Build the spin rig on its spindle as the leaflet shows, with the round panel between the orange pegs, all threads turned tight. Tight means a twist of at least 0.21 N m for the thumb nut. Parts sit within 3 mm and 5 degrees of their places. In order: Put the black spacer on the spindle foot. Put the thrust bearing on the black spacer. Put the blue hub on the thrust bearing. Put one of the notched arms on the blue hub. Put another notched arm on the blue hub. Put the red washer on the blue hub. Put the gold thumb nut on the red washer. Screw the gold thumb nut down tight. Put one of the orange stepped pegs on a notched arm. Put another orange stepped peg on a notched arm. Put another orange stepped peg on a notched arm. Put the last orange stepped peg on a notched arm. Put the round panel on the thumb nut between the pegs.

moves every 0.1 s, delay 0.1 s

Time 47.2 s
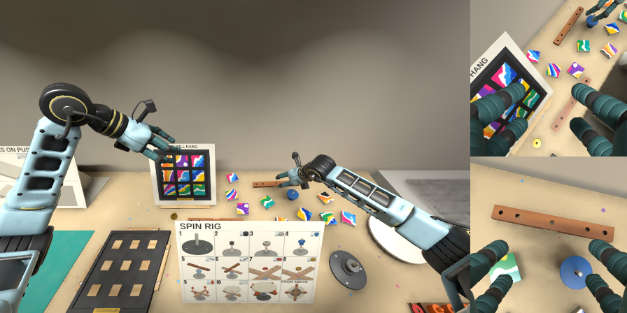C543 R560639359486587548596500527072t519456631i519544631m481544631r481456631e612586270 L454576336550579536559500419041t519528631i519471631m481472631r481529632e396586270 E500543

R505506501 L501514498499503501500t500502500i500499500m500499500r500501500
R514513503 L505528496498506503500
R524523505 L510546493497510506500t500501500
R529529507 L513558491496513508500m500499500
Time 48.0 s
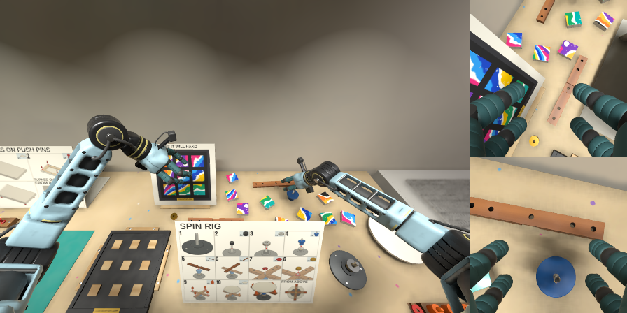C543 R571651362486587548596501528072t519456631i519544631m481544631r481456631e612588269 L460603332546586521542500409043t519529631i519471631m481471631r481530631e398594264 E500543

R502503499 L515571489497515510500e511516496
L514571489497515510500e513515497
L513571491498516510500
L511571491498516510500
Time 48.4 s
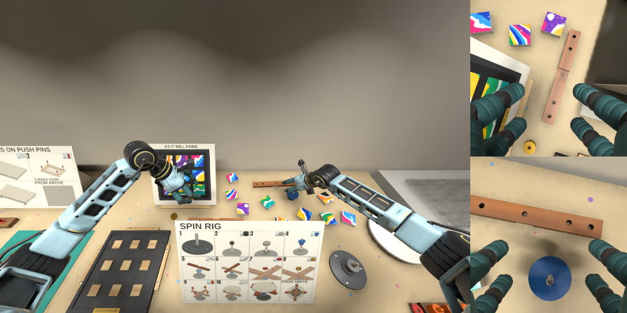C543 R572653363486587548596500527072t519456631i519544631m481544631r481456631e612588269 L465626329539591510526500403043t519529631i519471631m481471631r481530631e402599263 E500543

L510572492499515510500
L508570493499515510500
L507563494500513510500
R500499499 L505552496501511508500e517511503
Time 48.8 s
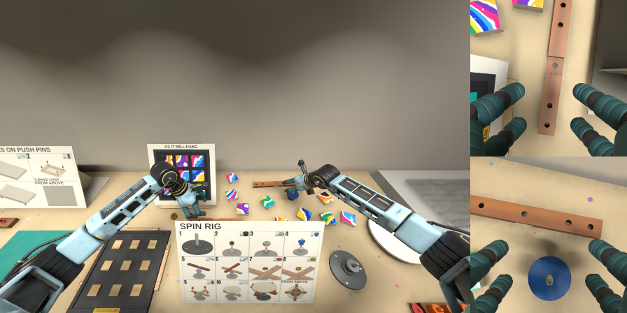C543 R572653363486587548596500527072t519456631i519544631m481544631r481456631e612589269 L468650327530595502509499400043t519529631i519471631m481471631r481530631e407603264 E500543

L503533497501507505500e513509502
L501517498
hold
hold
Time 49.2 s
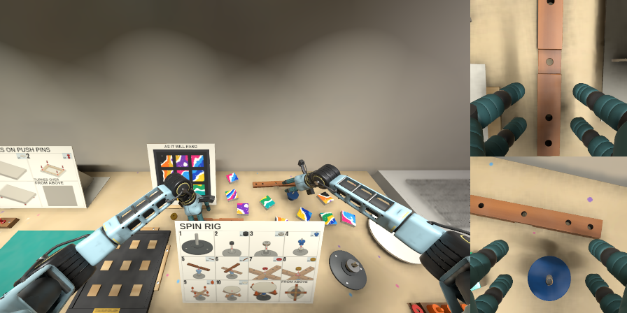C543 R572653363486587548596500527072t519456631i519544631m481544631r481456631e612588268 L469661326525597500501500400043t519529631i519471631m481471631r481530631e410605264 E500543

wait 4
L499499499
hold
hold
L499499500
hold
hold
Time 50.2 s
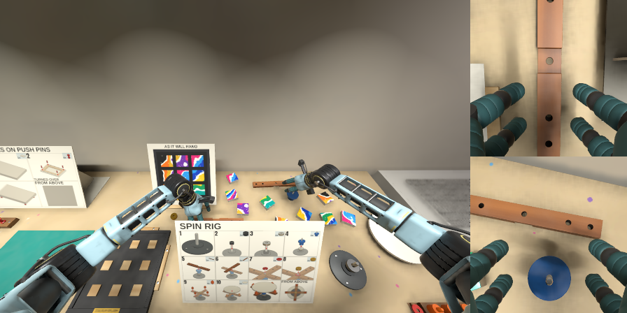C543 R572653363486587548596500527072t519456631i519544631m481544631r481456631e612588269 L469661326524597500501500400043t519529631i519471631m481471631r481530631e410605264 E500543

hold
R500511499
R500523498500500499500
R500531498
R500529498
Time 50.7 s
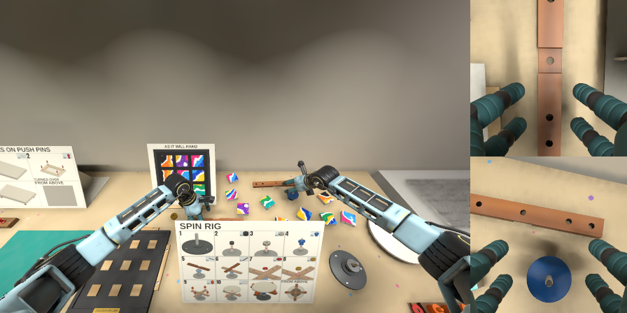C543 R572656363486587548596500527072t519456631i519544631m481544631r481456631e611590269 L469661326524597500501500400043t519529631i519471631m481471631r481530631e410605264 E500543

R500520499
hold
hold
hold
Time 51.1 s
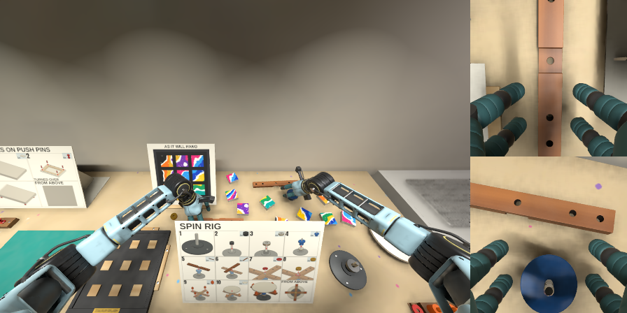C543 R572664362487587548596500528072t519456631i519544631m481544631r481456631e609592269 L469661326524597500501500400043t519529631i519471631m481471631r481530631e410605264 E500543

hold
Rm500491500r500508500
R500499499m500487500r500514500
Rm500491502r500509502
Rm500492502r500508502
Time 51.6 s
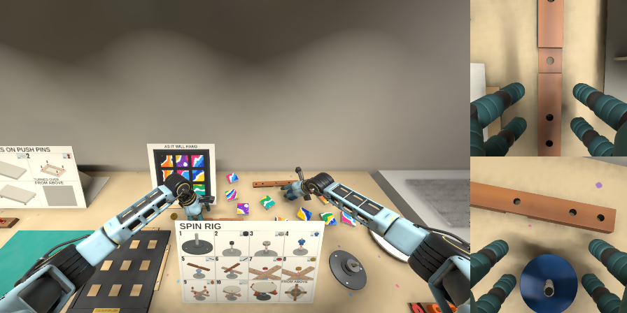C543 R572664362487587548596500527072t519456631i519544631m481536631r481465631e609592269 L469661326524597500501500400043t519529631i519471631m481471631r481530631e410605264 E500543

Rm500493502r500507502
Rm500493502r500508502
Rm500491501r500510501
Rm500490500
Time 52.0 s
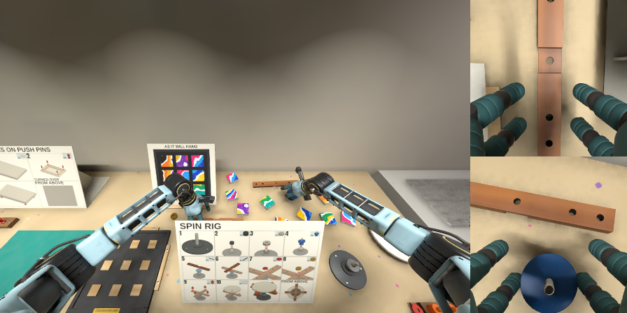C543 R572664362487587548596500527072t519456631i519544631m481534634r481466634e609592269 L469661327524597500501500400043t519529631i519471631m481471631r481530631e410605264 E500543

hold
Rr500509499
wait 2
L500501499500500504500
L501503498500500508500
L502506498500500513500
L503509499500500516500
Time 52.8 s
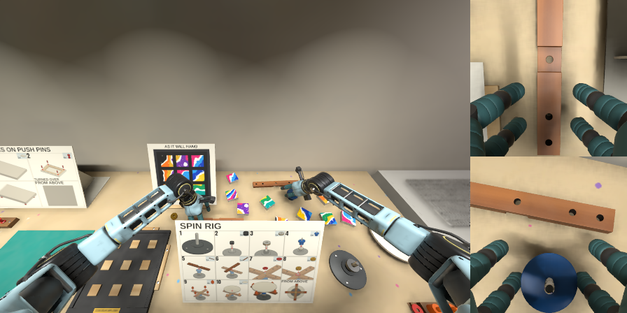C543 R572663363487587548596500527072t519456631i519544631m481534635r481467635e609592269 L469661326521598500501500400043t519529631i519471631m481471631r481530631e411605265 E500543

L503514499501500516500
L502519499501500515500
L501522498
L500522499
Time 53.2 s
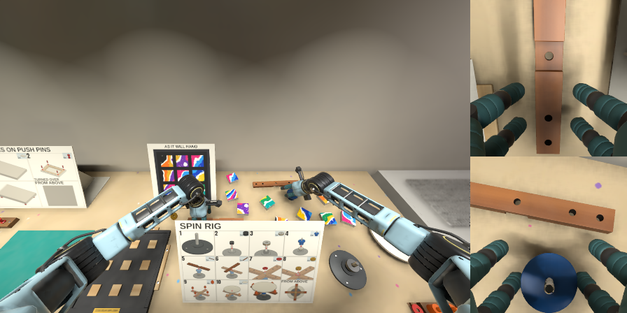C543 R572663363487587548596500527072t519456631i519544631m481534635r481467635e609592269 L469667326503600500501500400043t519529631i519471631m481471631r481530631e417605270 E500543

L500515499500500502500
hold
L500503499
hold
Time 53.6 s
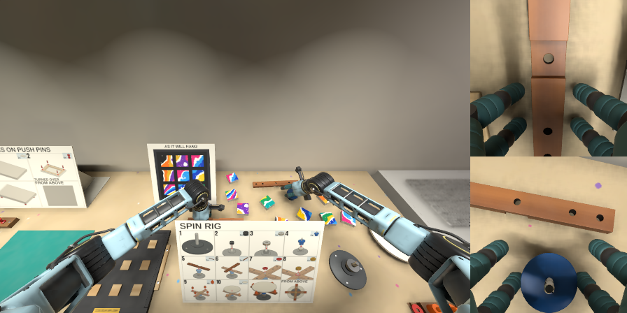C543 R572663363487587548596500527072t519456631i519544631m481534635r481467635e609592269 L469671326500600500501500400043t519529631i519471631m481471631r481530631e419606270 E500543

hold
hold
Lt500488500i500512500m500512500r500487500
hold
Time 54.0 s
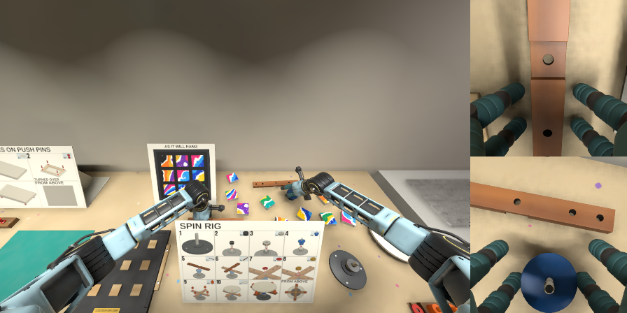C543 R572663363487587548596500527072t519456631i519544631m481534635r481467635e609592269 L469672326500600500501500400038t519527631i519473632m481473631r481527632e419606270 E500543

Lt500497500i500503499m500502500r500497499
Lt500492497i500513495m500512496r500487495
Lt500483493i500527488m500526489r500474488
Lt500475488i500537480m500537480r500463480
Li500537480
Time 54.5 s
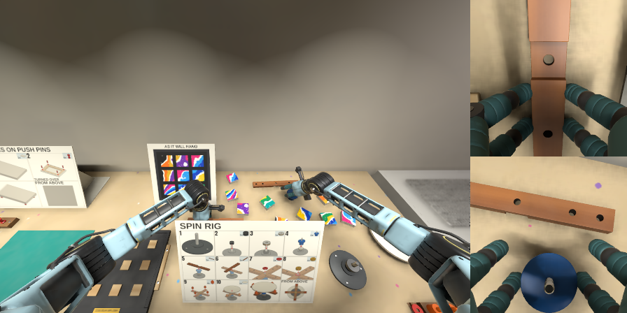C543 R572663363487587548596500527072t519456631i519544631m481534635r481467635e609592269 L469672326500600500501500400025t519520631i519479631m481479631r481520630e419606270 E500543

Lt500476489i500537479m500536480
Lr500465480
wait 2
R500495499 L500493500
R500488499500499500500 L500484500
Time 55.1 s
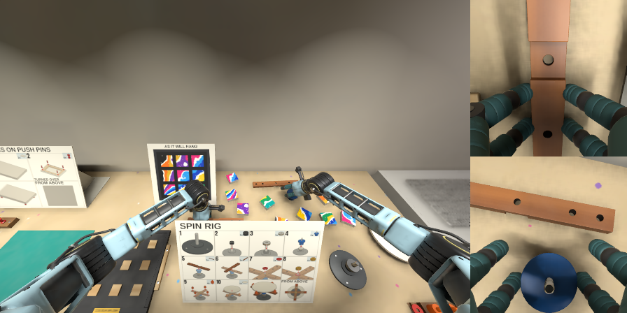C543 R572663362487587548596500527072t519456631i519544631m481534635r481467635e609592269 L469671326500600500501500400023t519519630i519480631m481480631r481519630e419606270 E500543

R499475499501495500500 L500468500e495495503
R498462497501490500500 L499453500e494492506
R495452494500485500500 L500441502e496489510
R491447490500481500500 L501435505
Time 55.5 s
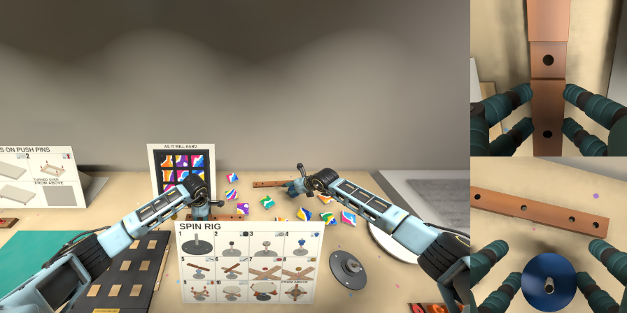C543 R572656362484587547594499533072t519456631i519544631m481534635r481467635e611590268 L469661326500600500501500400023t519519630i519480631m481480631r481519630e417605270 E500543

R484449483500479500500 L504432512e502478524
R478454477500478500500 L506433517e502467532
R471465470499478500500 L510436525e505457539
R466476466499478500500 L512442533e510449542
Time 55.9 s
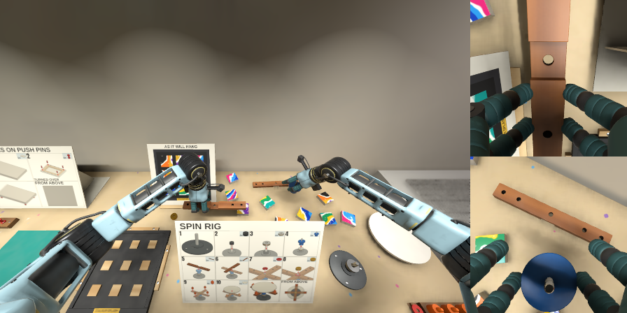C543 R565639355473587542583499556072t519456631i519544631m481534635r481467635e618582266 L471638332500600500501500400023t519519630i519480631m481480631r481519630e416595280 E500543

R467488467499480500500 L516453543e521451541
R472497471499484501500 L518465550
R482501481499489501500 L518480549m500537479
L515493542
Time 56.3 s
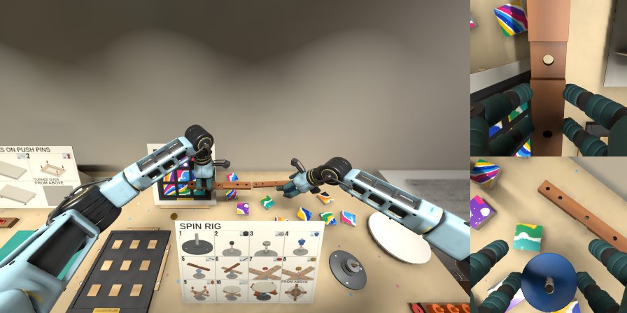C543 R557636347466587536572499569072t519456631i519544631m481534635r481467635e619580264 L476626345500600499501499400023t519519630i519480631m481480631r481519630e421583289 E500543

R496500495 L510499528
hold
hold
L499500500
